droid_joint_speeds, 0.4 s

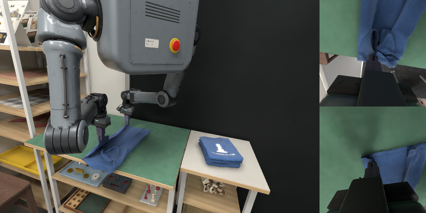R joints 10 -1 -10 75 -7 -85 73, 474 -168 51, -1 0 -100, -83 -56 1, 2. L joints -20 9 -27 116 -16 -94 -12, 258 99 113, 0 0 -100, -83 -56 0, 3. Torso joints 591. Base. Camera -512 340 571, 73 -60 -33, -62 -78 7

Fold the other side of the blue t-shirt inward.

[-0.10, 0.03, 0.03, 0.04, -0.01, 0.05, -0.03, 1.00, 0.07, 0.26, -0.45, -0.17, 0.09, 0.26, 0.42, 0.95, 0.000, 0.000, 0.000, 0.000]
